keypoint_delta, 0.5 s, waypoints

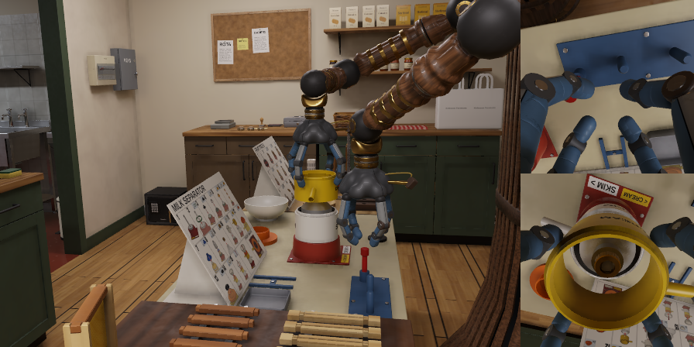R 161 308 1508, 1 100 1, -63 1 -77, 129, tips 0 -75 179, 74 -1 179, 0 74 179, -75 -1 179. L 257 406 1221, 1 100 0, 40 0 -92, 46, tips 0 33 179, 33 0 179, 0 -33 179, -33 0 178. Base. Camera 1337, -1 19 98, 100 3 0

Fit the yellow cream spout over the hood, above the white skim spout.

R501519502482502490513499504t500518498i471502496m500472496r529501496 L500500501502499495498499504t500501499i500500500m500500500r501500500 B500500500
